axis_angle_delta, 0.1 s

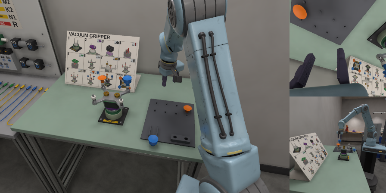R 381 -392 180, 6 -3 -100, 49 87 0, 49. Base. Camera 149 261 651, 35 -70 -62, -89 -46 2

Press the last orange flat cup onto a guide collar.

position: -4.4 -1.8 -1.9; rotation: 0.38 0.92 0.00 1.4
